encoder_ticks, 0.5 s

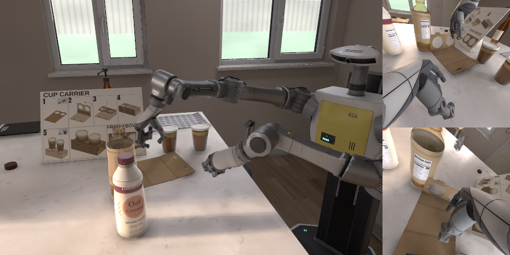R joints 96 41 -74 41 82 -85 43, 844 -319 112, -25 12 -96, 88 -38 -27, 17, tips 16 27 122, 18 74 123, 6 47 81, -11 43 71. L joints 79 31 -58 88 84 -55 59, 691 -129 50, -36 -54 -76, -89 45 11, 38, tips 13 -13 129, 16 -88 130, 7 -47 80, -11 -44 71. Torso joints 584. Base. Camera 1289 545 540, -54 -76 -35, -81 58 -1
3140,2511,1210,2510,2978,1086,2540,17,16,27,122,18,74,123,6,47,81,-11,43,71,2951,2399,1391,3046,3000,1423,2719,38,13,-13,129,16,-88,130,7,-47,80,-11,-44,71,584,0,0,2048

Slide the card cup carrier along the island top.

3099,2581,1174,2651,2865,1322,2574,17,16,27,122,18,74,124,7,47,80,-10,43,71,2952,2399,1391,3045,3001,1423,2718,29,14,-16,125,17,-77,123,7,-48,80,-11,-43,71,583,0,0,2048
